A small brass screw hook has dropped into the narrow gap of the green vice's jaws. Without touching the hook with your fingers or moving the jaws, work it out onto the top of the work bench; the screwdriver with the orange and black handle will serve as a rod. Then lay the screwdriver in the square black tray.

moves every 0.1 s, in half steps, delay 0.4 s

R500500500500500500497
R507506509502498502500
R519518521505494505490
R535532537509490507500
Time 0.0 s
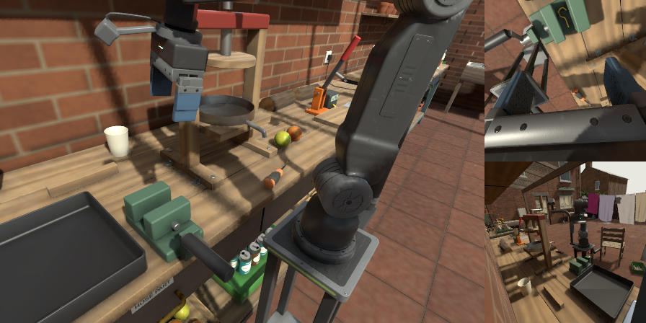C531 R471541360483599502442488581094

R550546551511486510491
R561554560513484508500
R564558563516484504493
R567560561514484502500
R567562559514484498493
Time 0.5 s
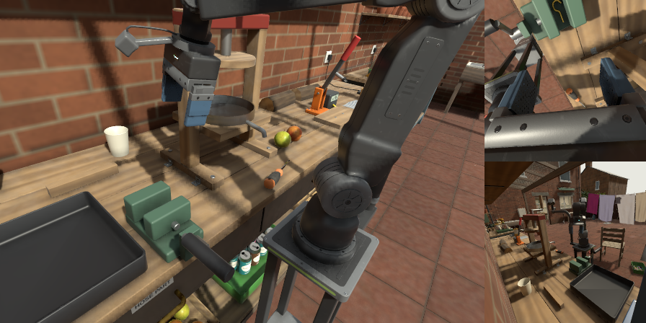C531 R478547368478597506438481576078

R567562557513486496500
R567564557511486491493
R567566557508488487500
R567566555506488485494
R570566554502488482500
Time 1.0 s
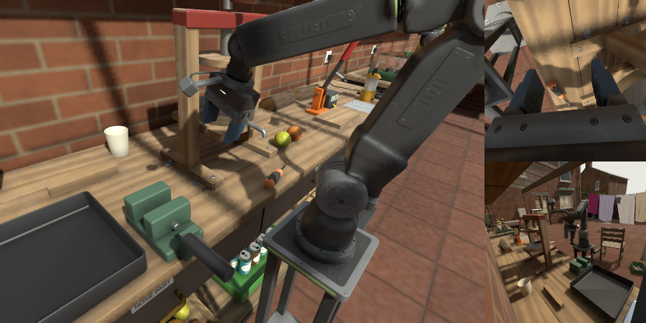C531 R495563383475596515428472563064

R570568552498488482497
R570570550495490479500
R571572546493490479500
R567574541490490481500
R564576537488490482500
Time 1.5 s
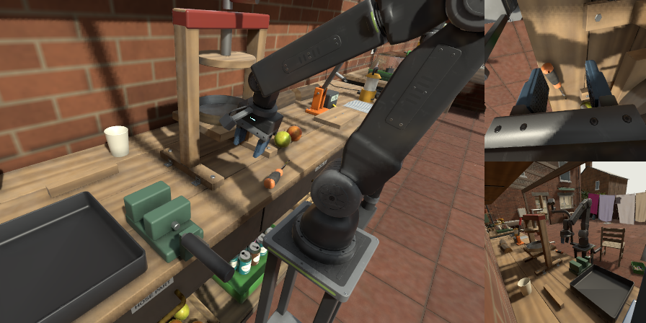C531 R513580398486598516418480553048

R551570529490492487500
R532558518493494491500
R513536510
R503516504
hold
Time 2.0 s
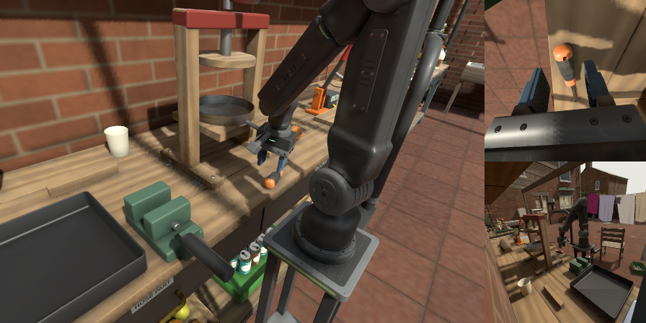C531 R529599408500600506412497547048

hold
R500502500
R498514502
R496530503
R493542505
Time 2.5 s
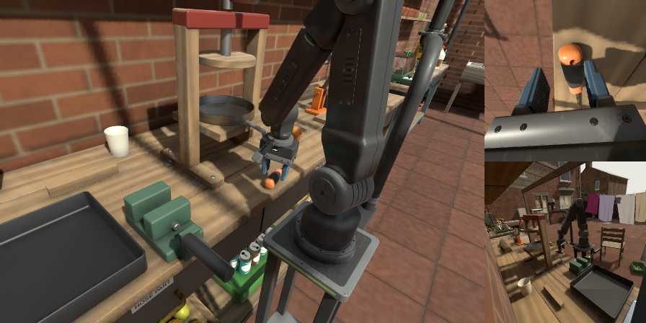C531 R531604409502600505411499545048

R495546505
R495538505
R495528505
R497514504500500500500
hold
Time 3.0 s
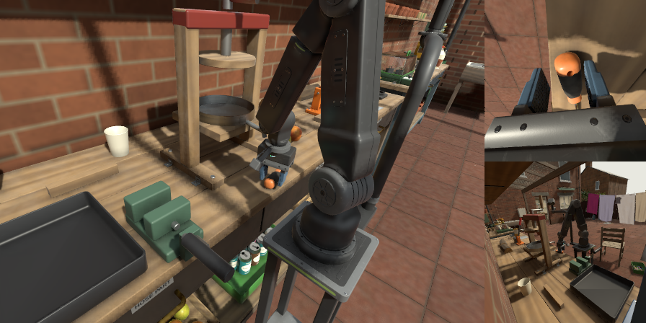C531 R530612410502600505411500545048

R500500502
R500500502500500500460
R500500500500500500460
R500500500500500500460
hold
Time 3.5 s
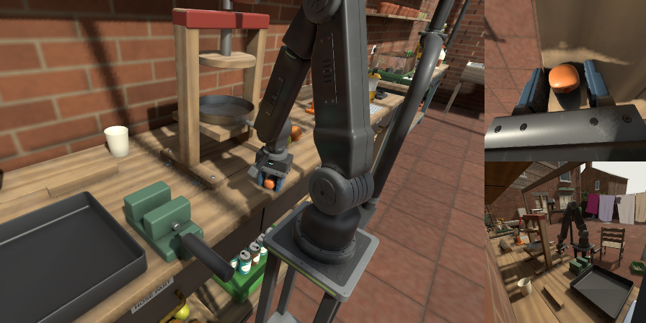C531 R530616411502600505411500545048

R500500500500500500460
hold
hold
hold
hold
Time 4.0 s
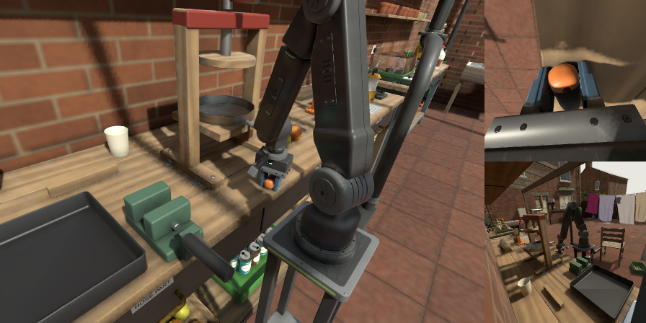C531 R530616411502600505411500545033

hold
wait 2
R495482493
R486464482499500504500
R460454464497502510500
R434454447494502515500
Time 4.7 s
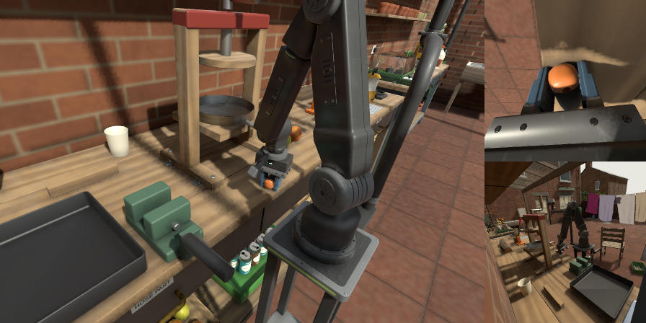C531 R530616411502600505411500545033

R418456437491502519500
R412460430491502521500
R411458428491502523500
R413452428489504523500
R414444434489508523500
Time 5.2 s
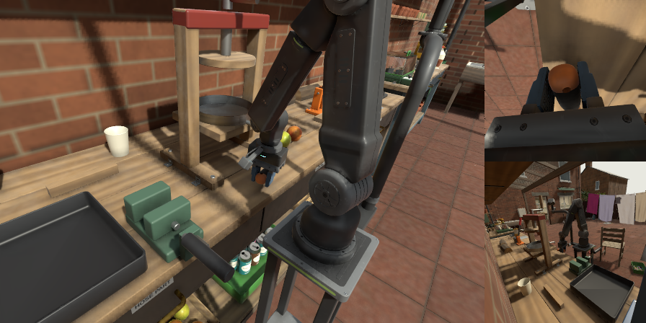C531 R518605400493600502412493547033

R415438438489510523500
R417434439487510522500
R420434437487508522500
R420438435485508520500
R418440433483510520500
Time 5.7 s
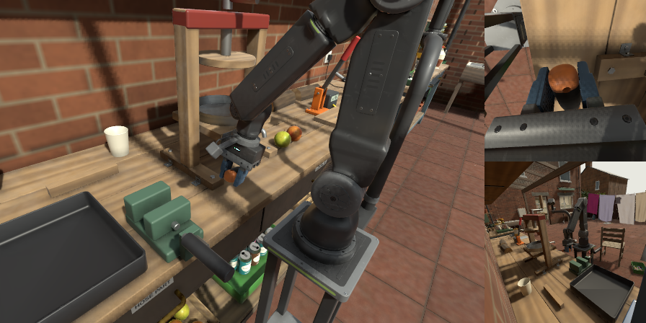C531 R495592383474596494417480553033

R418438433481510522500
R418434433479508521500
R418434433479506521500
R418438433479506521500
R417444428475504521500
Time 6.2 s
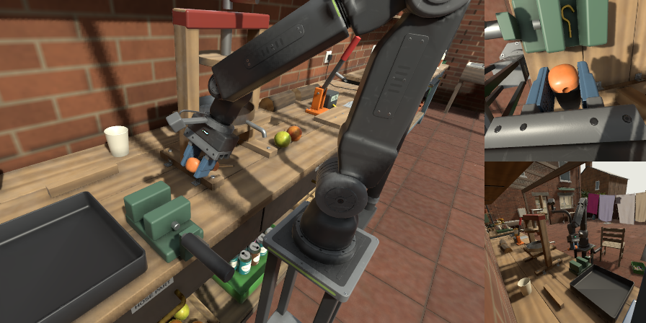C531 R475576366456588485426474562033

R415450426471502522500
R415456424469502522500
R419462427469502522500
R435480441475500519500
R453498459482500514500
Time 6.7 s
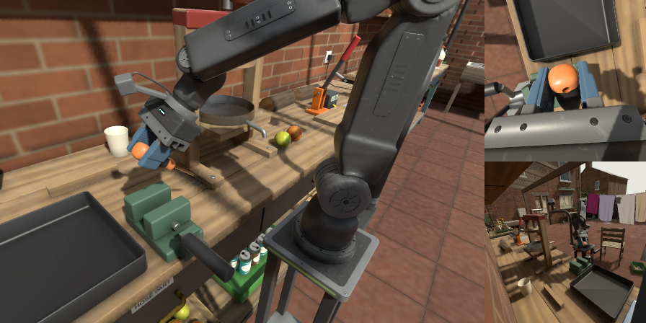C531 R454561347439573469434475571033

R474504480
R491502495496502501500
hold
R500500502500500500500
hold
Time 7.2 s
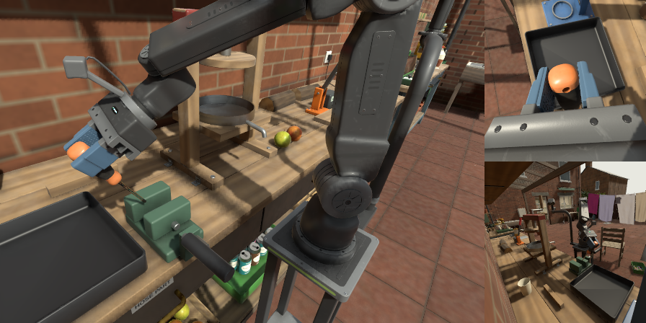C531 R439557334430557457437481576033

hold
R500522500
R500542502
R499556504
R499556504
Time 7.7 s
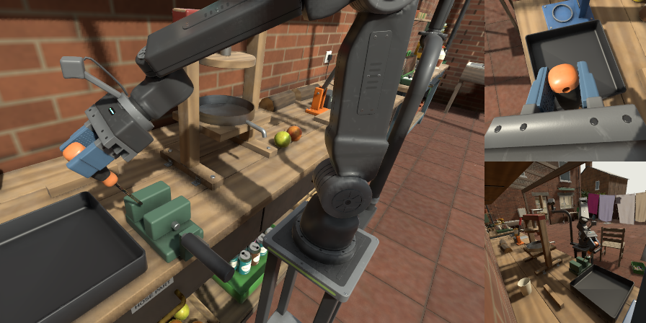C531 R439557334430557457438481576033

R503548504
R507534507
R518520518
R526506532
R533500539
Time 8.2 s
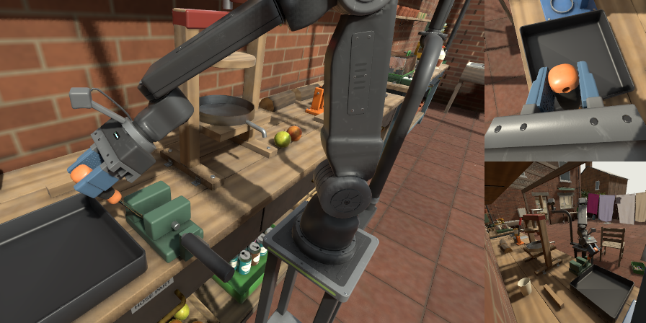C531 R439569334430557457438481576033

R533500539
R533500539
R533500539
R533500539
R531500536
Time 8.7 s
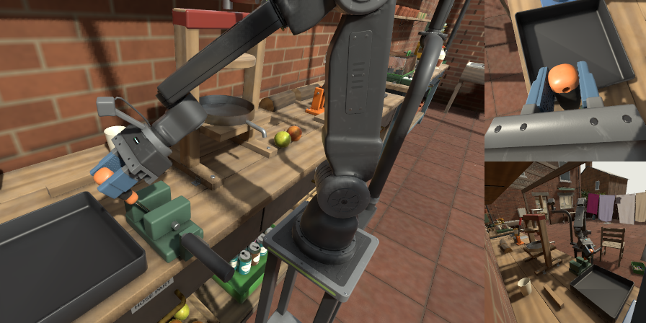C531 R446572342430557457438481576033

R528500534
R523500527
R514500516
hold
hold
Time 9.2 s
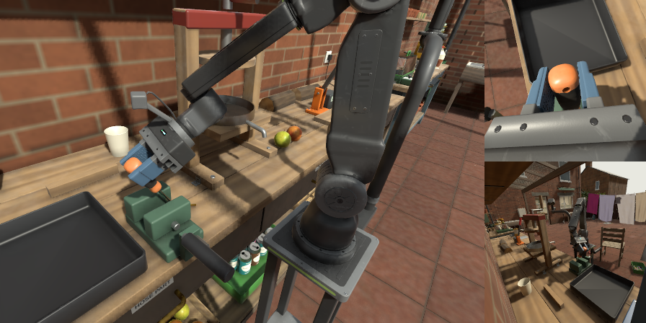C531 R454571352430557457438481576033

hold
R502488498504496497500
R505478495509492493500
R507480493517488490500
R507492493526484487500
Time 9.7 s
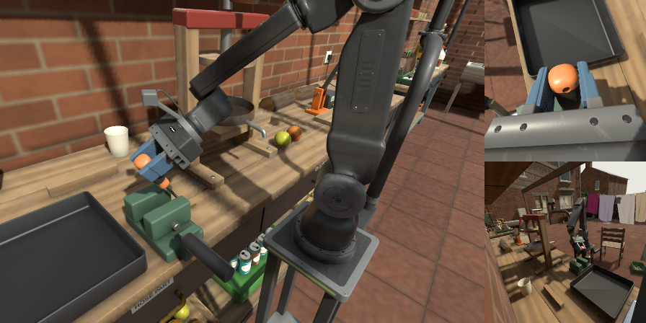C531 R456571354430557457438481576033

R505498495530482488500
R499500494530480490500
R493500491530480490500
R487504488531478492500
R479508479529476492500
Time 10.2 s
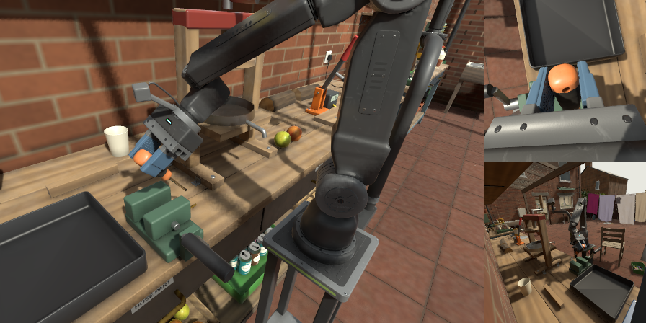C531 R457568352441570460427475564033

R474514470527474492500
R468520466527474492500
R467526463527474493500
R463530459525474493500
R462534455525472493500
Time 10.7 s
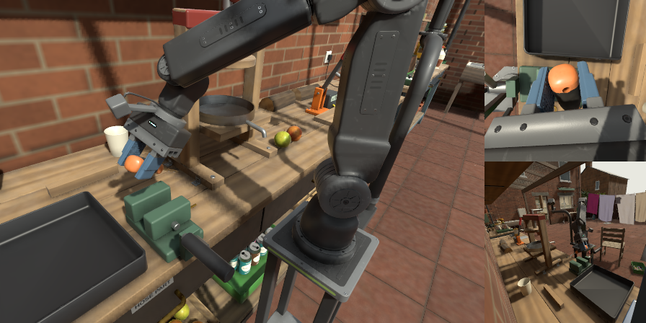C531 R453570348454584470414467539033

R462538455523472493500
R462540455523472493500
R460542454521470491500
R460544454521470491500
R461548459522470489500
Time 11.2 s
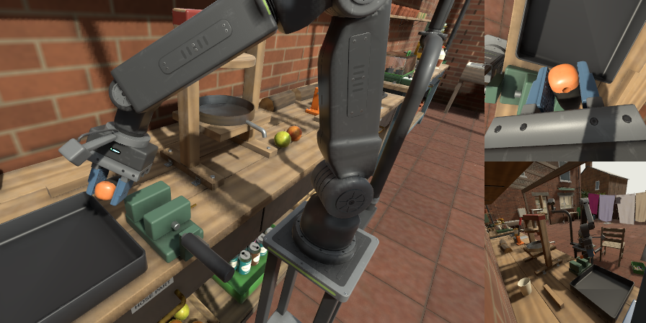C531 R444578337466592481406467509033

R465550463522470489500
R473560472520472485500
R482570483518474482500
R489578494517478482500
R494578501512484485500
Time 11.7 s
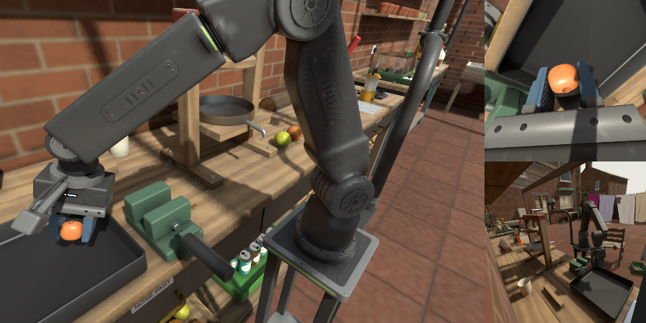C531 R433590326479598492405478477033

R500564502507490491500
R500546502
R500532500502498498500
R502524500
R500512500
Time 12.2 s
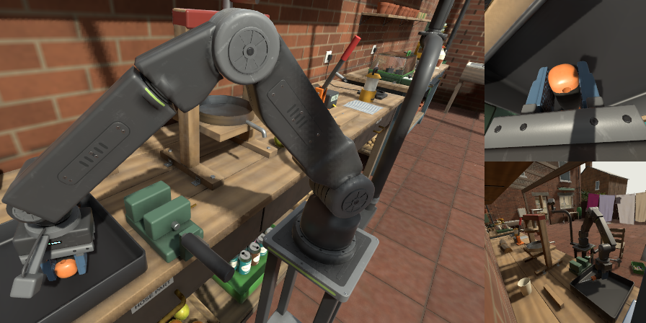C531 R431609324494600502409495459033

R500504500
hold
hold
R500500500500500500515
hold
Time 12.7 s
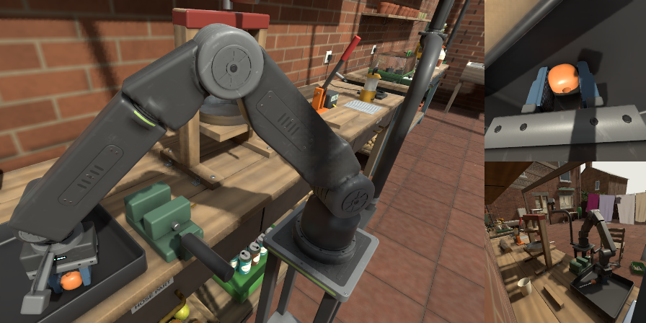C531 R431615324494600503409496458033

hold
hold
hold
hold
R500492500
R500476500
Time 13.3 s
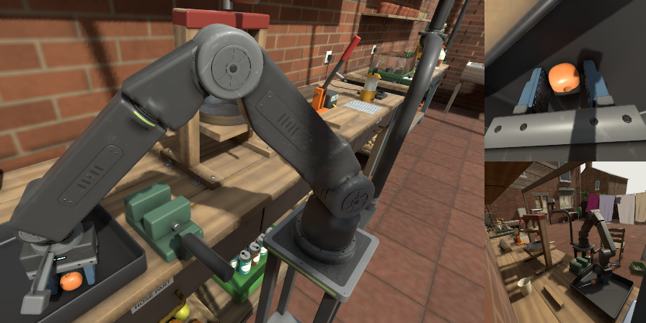C531 R431615324494600503409496458048

R502456500500500500506
R506438501
R510426501500500500521
R516420502
R522420503500500500525
R524424503
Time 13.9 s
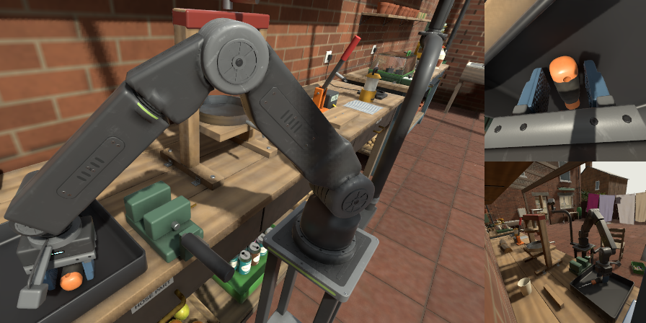C531 R431608324494600503409496458049

R520438503500500500517
R516456502
R510476501
R504490501
hold
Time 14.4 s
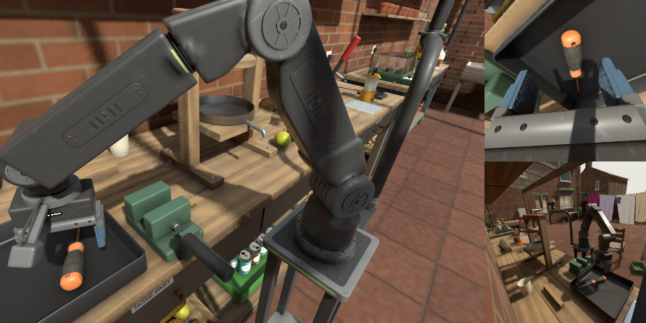C531 R436588324494600503409496458091

hold
hold
hold
hold
hold
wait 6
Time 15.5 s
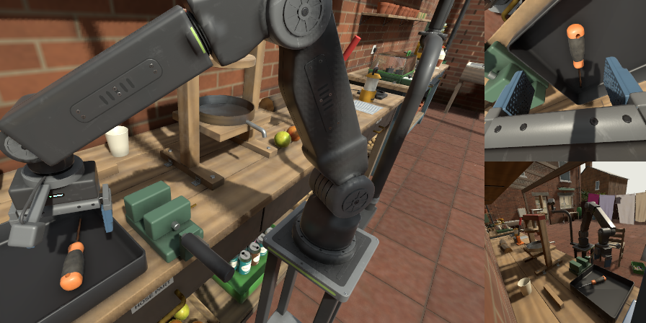C531 R438584325494600503409496458094

hold
hold
hold
hold
hold
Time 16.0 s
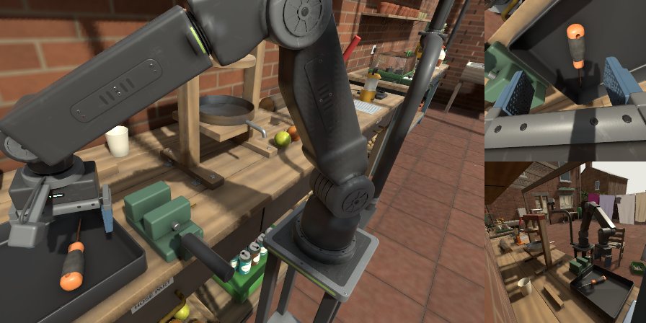C531 R438584325494600503409496458094

done
